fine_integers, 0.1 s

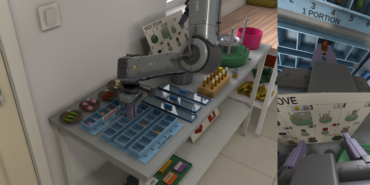R 349 -277 255, 48 -7 -87, 8 -99 12, 94. L 232 347 34, 0 0 -100, 8 -100 0, 13. Base. Camera -356 1075 739, 51 -67 -53, -80 -60 0
34915,-27746,25536,29425,1612,7479,9400,23225,34727,3435,31354,1228,-56,1320,0,0,0

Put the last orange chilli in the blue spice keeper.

34946,-27729,25556,29426,1613,7481,9400,23224,34727,2435,31353,1213,-38,1232,-12,-8,3
